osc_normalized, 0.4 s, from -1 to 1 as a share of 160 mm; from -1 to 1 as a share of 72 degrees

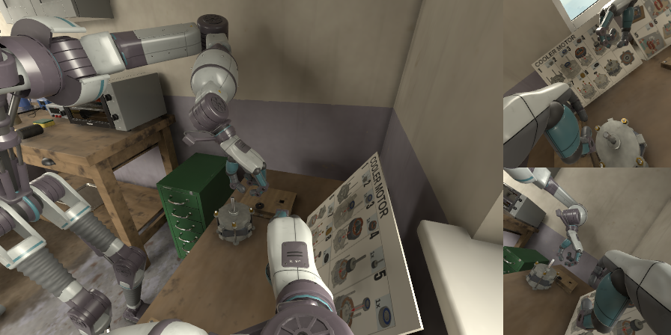R 771 -64 170, -9 56 -82, -14 81 57, 19, tips 24 31 133, 25 86 135, 8 54 93. L 631 150 131, 0 0 -100, -99 15 0, 4, tips 24 -41 134, 26 -76 136, 9 -54 93. Base. Camera 811 -359 535, -27 82 -51, 96 28 -4

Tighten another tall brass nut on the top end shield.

[0.000, 0.000, 0.000, 0.000, 0.000, 0.000, 0.68, 0.000, 0.000, 0.000, 0.000, 0.000, 0.000, 0.000, 0.000, 0.000, 0.047, -0.017, -0.200, 0.004, 0.002, -0.006, 0.93, 0.000, 0.000, 0.000, 0.000, 0.000, 0.000, 0.000, 0.000, 0.000, 0.000, 0.000, 0.000]
